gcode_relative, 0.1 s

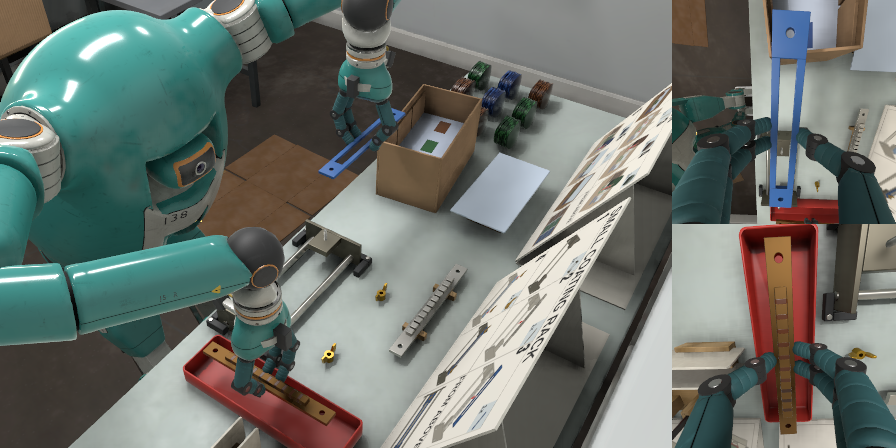R 473 -210 64, 0 -2 -100, 1 100 -2, 16, tips 0 -16 145, 12 16 147, -12 17 146. L 375 191 193, 0 0 -100, 100 -2 0, 24, tips 0 21 145, 12 -20 147, -12 -20 146. Base. Camera 867 -608 858, -42 61 -68, 83 56 -1

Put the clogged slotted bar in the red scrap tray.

T1 G91 G1 X0.1 Y-0.8 Z-6.1 A0.0 B0.0 C0.0 S0.7
T2 G91 G1 X0.0 Y0.0 Z0.0 A0.0 B0.0 C0.0 S9.4
